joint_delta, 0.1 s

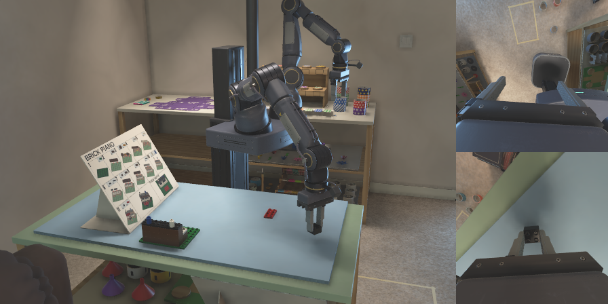R joints 37 60 1 61 -22 49 -2, 514 -517 65, 0 0 -100, -37 -93 0, 30. L joints 25 -9 20 132 -20 56 7, 272 264 317, 0 0 -100, 0 -100 0, 110. Torso joints 582. Base. Camera 1016 -1683 719, -55 78 -31, 82 57 -3

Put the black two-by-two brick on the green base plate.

R543429487594517462520489 B500500500
